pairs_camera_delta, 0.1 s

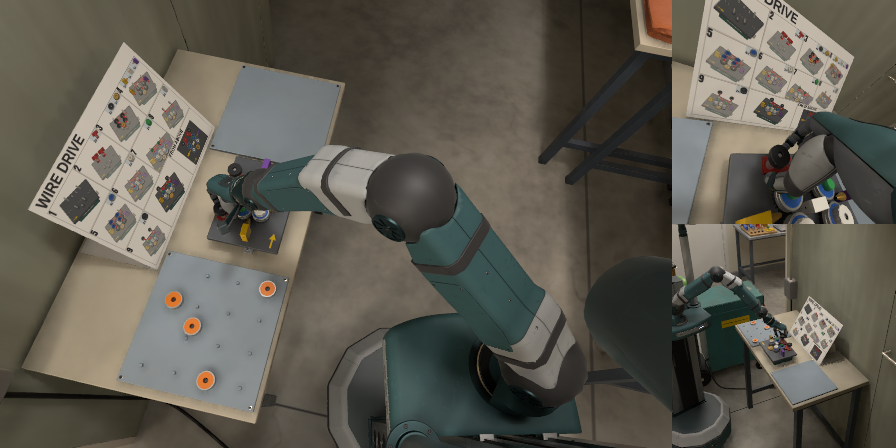R -253 -32 949, -18 49 85, -67 -70 26, 22, tips 16 23 124, 15 78 126, 6 44 74. Base. Camera 1827, 5 -39 -92

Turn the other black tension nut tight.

position x=+11 y=-10 z=+4 rotation rx=+0.1 ry=+0.4 rz=+1.1 grip=-3 thumb thumb_x=-1 thumb_y=-1 thumb_z=+0 index index_x=+0 index_y=-9 index_z=-1 middle middle_x=+0 middle_y=+1 middle_z=+0 | base forward=+0 left=+0 turn_left=+0.0
